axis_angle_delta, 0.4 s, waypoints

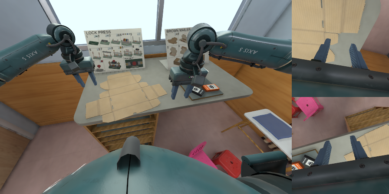R 376 -185 149, -1 1 -100, -1 100 1, 46. L 523 223 136, 2 -2 -100, -12 99 -2, 46. Base. Head -7 46. Camera 109 -10 435, 69 -8 -72, -12 -99 0

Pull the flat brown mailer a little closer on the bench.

right position: 1.3 1.1 -0.4; rotation: 0.37 0.50 0.78 1.1; gripper: 1.0
left position: -0.2 -0.9 -0.5; rotation: -0.16 -0.09 0.98 10.3; gripper: 0.9
base: 0.0 0.0 0.0
